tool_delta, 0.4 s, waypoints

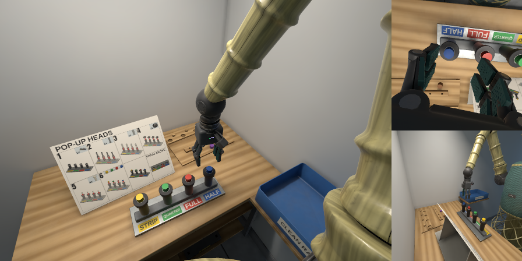R 42 477 439, 0 100 1, -96 0 -27, 66. Base. Camera 712, 0 63 78, 100 0 0

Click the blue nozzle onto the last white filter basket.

R528556450500501500546 B500500500
